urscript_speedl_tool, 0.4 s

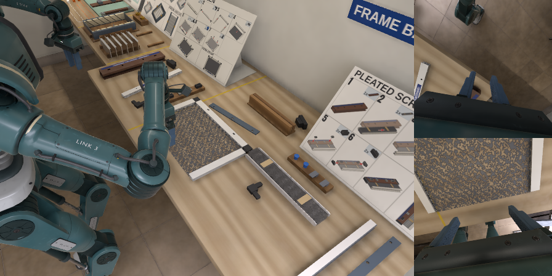R -136 639 682, 0 100 0, 55 0 -84, 110. L -516 617 1035, -1 100 0, -85 -1 53, 33. Base. Camera 1577, 0 70 71, 100 -1 0

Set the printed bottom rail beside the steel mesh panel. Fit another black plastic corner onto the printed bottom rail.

speedl(in_tool([0.000, 0.000, 0.000, 0.00, 0.00, 0.00]), a=5) # right
rq_move(1) # right
speedl(in_tool([0.000, 0.000, 0.000, 0.00, 0.00, 0.00]), a=5) # left
rq_move(177) # left
set_base([0.140, -0.120, 0.005])
